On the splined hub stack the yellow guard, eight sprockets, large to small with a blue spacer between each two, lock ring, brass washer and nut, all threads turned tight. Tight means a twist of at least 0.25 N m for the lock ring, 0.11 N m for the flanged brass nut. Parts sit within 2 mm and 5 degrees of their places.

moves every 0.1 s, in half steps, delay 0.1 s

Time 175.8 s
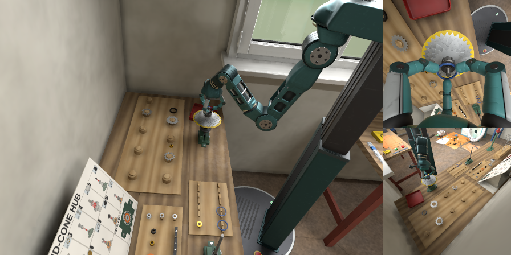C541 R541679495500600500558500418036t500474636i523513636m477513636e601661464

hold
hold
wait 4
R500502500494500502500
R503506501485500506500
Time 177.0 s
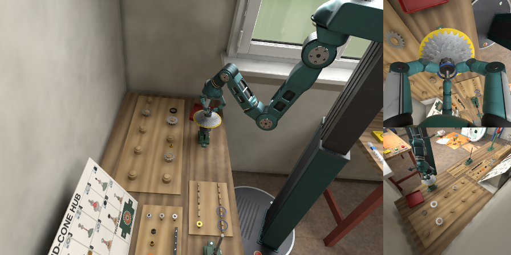C541 R542681495496599488557492418036t500474636i523513636m477513636e603661466

R501508502496500501500i489495493m511495493
R501506502498500501500i489495493m511495493
R501504504i489495493m511495494
Ri489495493m511495494
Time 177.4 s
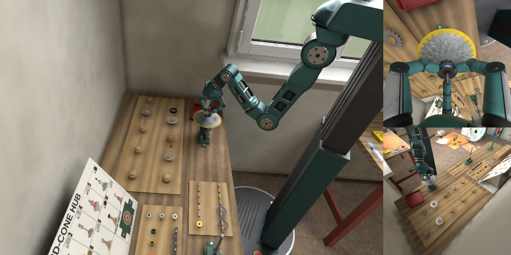C541 R542683495495599485558491419036t500474636i523513636m477513636e604661466

R501502502i489495493m511495494
R500502500i489495493m511495493
R499502498i489495493m511495493
R499502496i489495493m511495493
R499500496502500499500i489495493m511495494
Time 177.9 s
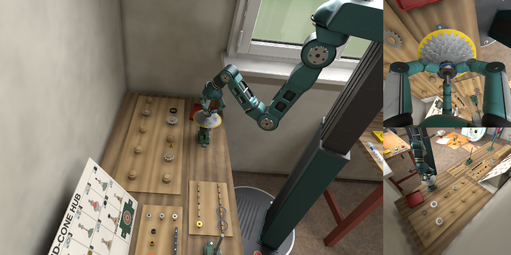C541 R542683495495599486558491419036t500474636i523513636m477513636e604661466

R499500496506500498500i489495493m511495494
R499500498511500496500i489495493m511495494
R499502498512500493500i489495493m511495494
R499502498510500494500i489495493m511495493
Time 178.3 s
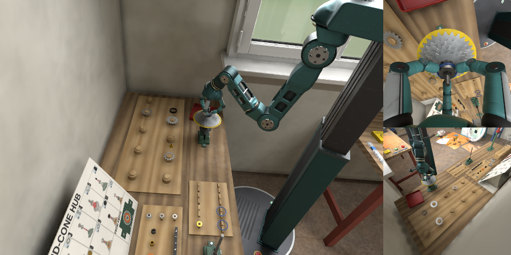C541 R542683495497600491557494418036t500474636i523513636m477513636e604661465

R500504500507500497500i489495493m511495493
R500508500504500499500i489495493m511496493
R501512502i489495493m511496494
R501512502i489495493m511496494
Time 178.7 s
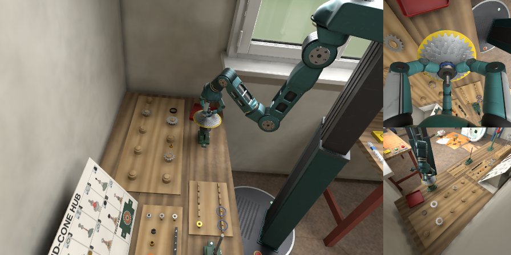C541 R542685495500600495557496418036t500474636i523513636m477513636e605661464

R500512500i489495493m511496494
R500510500i489495493m511496494
R500506500i489495493m511496494
Ri489495493m511496494
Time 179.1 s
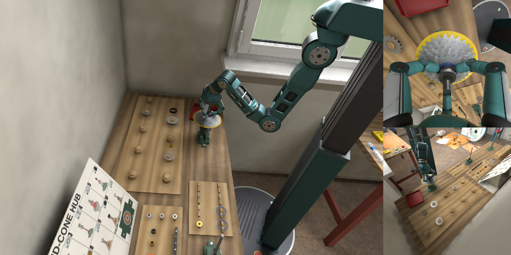C541 R542687495500600495557496418036t500474636i523513636m477513636e606661464

Ri489495493m511496494
Ri489495493m511496494
Rt500503498i492497496m508497496
R500500500500502500500t500501499i498499499m502499499
Rt500499500i501500500m499500500
R500500500500500500500t500498500i501501500m499501500
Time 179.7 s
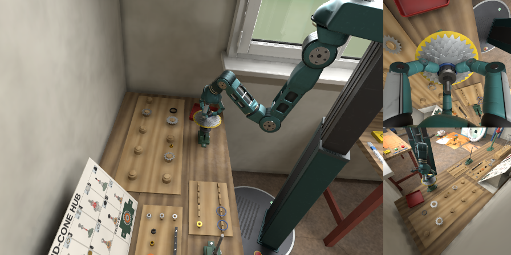C541 R542687495500600495556496417036t500474636i523513636m477513636e606661464

Rt500497500i502501500m498501500
R500498500t500496500i503502500m497502500
R500496500t500496500i504502500m496502500
R500490500
